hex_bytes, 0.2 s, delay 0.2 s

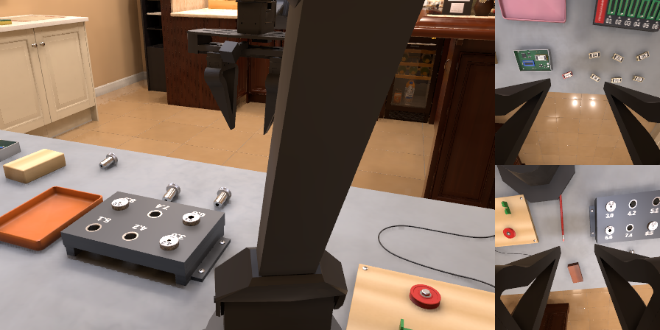R 5 158 484, -1 100 -3, -92 0 39, 42. L -741 131 912, 2 100 0, -94 2 35, 66. Camera 370, 0 41 91, 100 -1 0

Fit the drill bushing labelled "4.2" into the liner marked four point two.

88C92A94E8027FB7E46D9800800800800800800000
